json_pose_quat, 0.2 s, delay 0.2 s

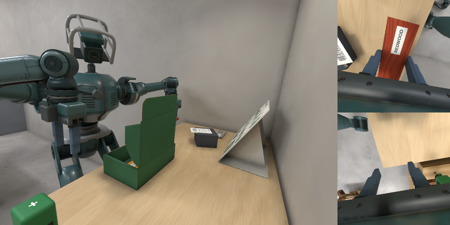R 445 -249 167, -3 -1 -100, 97 24 -3, 60. L 338 301 122, 0 2 -100, -97 -22 0, 51. Base. Camera 897 -364 360, -64 74 -22, 75 66 6
{"right": {"position": [0.445, -0.249, 0.167], "rotation": [0.010, -0.617, -0.787, 0.013], "gripper": 0.060}, "left": {"position": [0.338, 0.301, 0.122], "rotation": [0.005, -0.782, 0.623, 0.006], "gripper": 0.051}, "base": [0.000, 0.000, 0.000]}

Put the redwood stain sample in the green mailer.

{"right": {"rotation": [0.011, -0.616, -0.787, 0.012]}, "left": {"position": [0.352, 0.175, 0.120], "rotation": [0.000, -0.782, 0.623, 0.002], "gripper": 0.047}}
